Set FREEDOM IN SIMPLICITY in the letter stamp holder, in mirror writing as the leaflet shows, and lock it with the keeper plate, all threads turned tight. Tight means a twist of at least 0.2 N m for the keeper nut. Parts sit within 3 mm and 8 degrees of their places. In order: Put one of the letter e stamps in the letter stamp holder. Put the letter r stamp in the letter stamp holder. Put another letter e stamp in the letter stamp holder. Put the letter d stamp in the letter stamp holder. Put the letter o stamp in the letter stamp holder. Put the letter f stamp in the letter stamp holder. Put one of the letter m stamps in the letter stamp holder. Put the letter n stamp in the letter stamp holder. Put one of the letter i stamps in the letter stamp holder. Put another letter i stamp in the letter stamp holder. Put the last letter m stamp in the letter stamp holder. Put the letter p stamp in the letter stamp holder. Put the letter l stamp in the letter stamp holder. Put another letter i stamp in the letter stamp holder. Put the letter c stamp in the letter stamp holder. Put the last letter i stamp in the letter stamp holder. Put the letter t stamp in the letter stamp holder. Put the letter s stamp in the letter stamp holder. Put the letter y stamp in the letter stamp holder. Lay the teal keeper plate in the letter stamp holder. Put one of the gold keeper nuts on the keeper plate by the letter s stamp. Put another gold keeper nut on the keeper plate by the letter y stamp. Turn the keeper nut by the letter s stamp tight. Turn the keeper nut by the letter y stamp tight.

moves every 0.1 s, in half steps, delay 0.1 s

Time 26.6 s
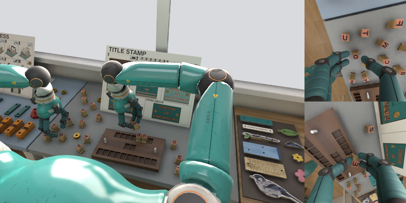C539 R483642390520597510548481585013t500485645i512514646m488515647e543581364 L412650388500600500547500588027t500523645i512478646m488478647e344578360

R485508484486436487500
R488512488488440488500t500501499m500498499e482500505
R493524492492454489500t500501500i500501500
R497532496495470493500
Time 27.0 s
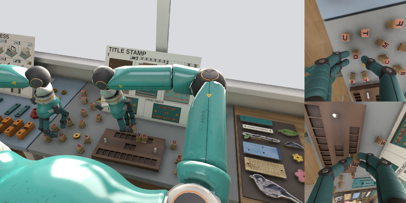C539 R480643387525596512501487599012t500485645i512514646m488515647e539581366 L412650388500600500547500588027t500523645i512478646m488478647e344578360

R499526497495486497500t500501500
R500508500498496499500
hold
hold
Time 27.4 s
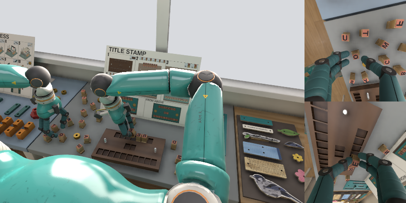C539 R479648386526596513486490599013t500485646i512515646m488515646e538583366 L412650388500600500547500588027t500523645i512478646m488478647e344578360

R501510498499496502500m500499500
R501518498497492501500
R503516499
R500510500
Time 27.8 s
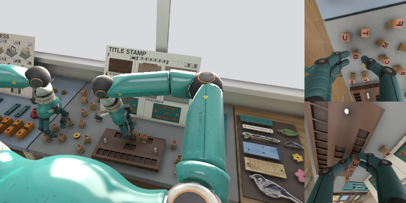C539 R480650386525596513483491598013t500485646i512515646m488516647e538585367 L412650388500600500547500588027t500523645i512478646m488478647e344578360

R495506496
R494502495499500502500
R498502499496500513500
R507504503490500526500t500501500
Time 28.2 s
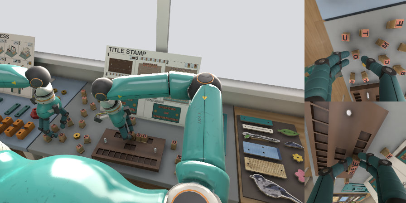C539 R479651385525596513483491598013t500485646i512515646m488516647e538586367 L412650388500600500547500588027t500523645i512478646m488478647e344578360

R515506505484500534500
R517508506484500534500
R511506505490500522500t500500499m500499500
Rt500499500i500501500m500501500
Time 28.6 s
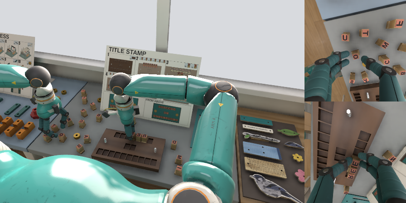C539 R481653386501600502484498599013t500485646i512515646m488516647e553592363 L412650388500600500547500588027t500523645i512478646m488478647e344578360

R498500499499500502500t500498500i500503500m500502500
Rt500497500m500504500
Rt500497500i500502500m500503500
Rt500497500m500501500
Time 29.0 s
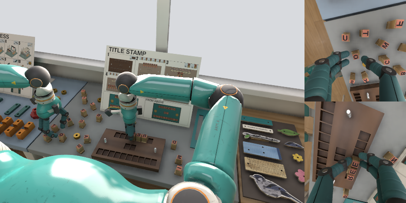C539 R481653386499600501484499599017t500483646i512517646m488518647e553592363 L412650388500600500547500588027t500523645i512478646m488478647e344578360

hold
hold
hold
R506472501500502500500t500497500i500504501m500503500
R519446498500504500500
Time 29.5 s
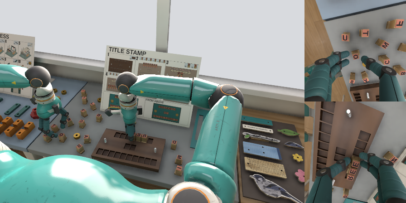C539 R481651386499600501485499599022t500480646i512518646m488519647e554591363 L412650388500600500547500588027t500523645i512478646m488478647e344578360

R553450492500508500500
R587470489498510499500i500502500
R605488488498510499500e583488447
R607498489498510499500e583490438
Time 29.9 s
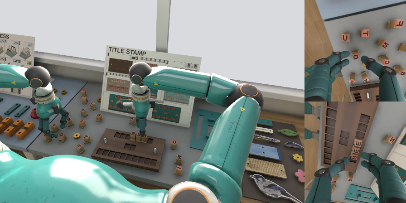C539 R498643385499600501491499600027t500477646i512521647m488522647e568587354 L412650388500600500547500588027t500523645i512478646m488478647e344578360

R604508487498510499500
R597518487498508499500
R578528491499508497500
R552534494499508497500
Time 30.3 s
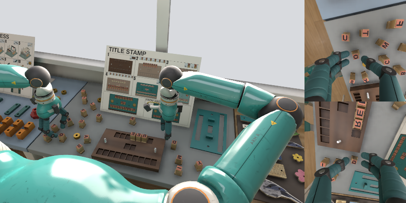C539 R519647382500600500498500600027t500477646i512522647m488522647e582589341 L412650388500600500547500588027t500523645i512478646m488478647e344578360

R525522499
R507506499500502500500
R500500500
hold
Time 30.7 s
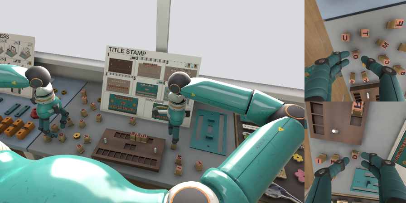C539 R522649382500600500500500600027t500477646i512522647m488522647e584590339 L412650388500600500547500588027t500523645i512478646m488478647e344578360

R500502500
R496514498500496500500
R495524496500492500500
R499528497
R500526500500498500500t500502499i500499499m500498499
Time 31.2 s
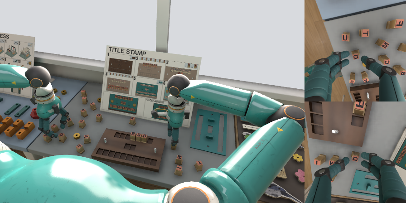C539 R522652381500600500497500600027t500477646i512522647m488522647e584591340 L412650388500600500547500588027t500523645i512478646m488478647e344578360

R500522500t500501500i500499500
R500516500t500501500i500499500m500499500
R500508500
hold
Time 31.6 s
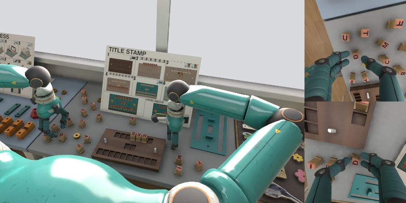C539 R522657381500600500496500600025t500478646i512521647m488520646e584594340 L412650388500600500547500588027t500523645i512478646m488478647e344578360

Rt500504500i500496500m500496500
R500500500t500505500i500495500m500495500
R500502500t500505500i500495500m500495500
Rt500507497i500495498m500494498
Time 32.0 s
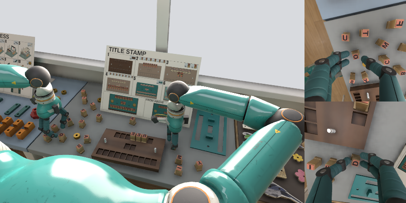C539 R522657381500600500496500600020t500481646i512518647m488518647e584594340 L412650388500600500547500588027t500523645i512478646m488478647e344578360

Rt500501500i500498500m500498500
hold
Ri500501501
Rt500504499i500498500m500497499
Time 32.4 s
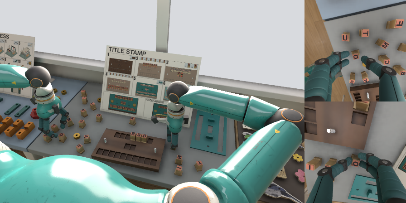C539 R522658381500600500496500600014t500484645i512515646m488515647e584594340 L412650388500600500547500588027t500523645i512478646m488478647e344578360

Rt500507497i500496498m500495498
R500494500t500504499i500498499m500497499
R500464500
R493432501501500498500t500501500e491464505
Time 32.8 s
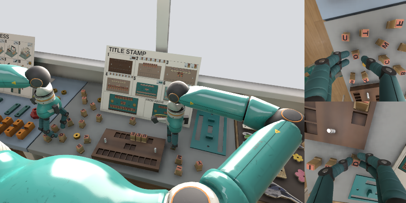C539 R522657381500600500496500600011t500486645i512512645m488515647e584594340 L412650388500600500547500588027t500523645i512478646m488478647e344578360

R457428506503498493500t500501500i500501501e463456531
R420440510505494485500t500501500m500498499
R396460513506494483500t500500499i500501501
R387476515508494484500t500500499
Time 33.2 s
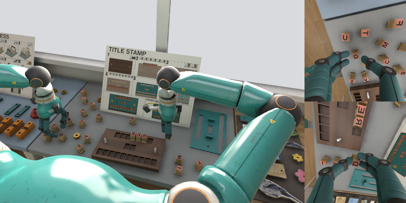C539 R510642383507600503494497600012t500485645i512513646m488515647e571584351 L412650388500600500547500588027t500523645i512478646m488478647e344578360

R385490514508494484500i500501500m500498500
R387498515508494484500e375480558
R389512514508496484500t500502500i500499499m500497499
R399526512507496486500t500503500m500496499
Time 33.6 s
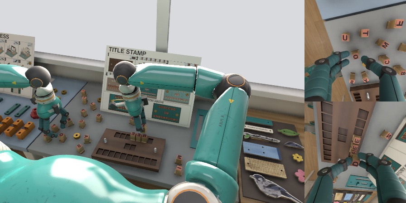C539 R488640386518598508489493599013t500484645i512514646m488515647e550582362 L412650388500600500547500588027t500523645i512478646m488478647e344578360

R439540506504496491500
R479548503503498495500m500497499
R497534501t500502499
Rt500501499m500498499
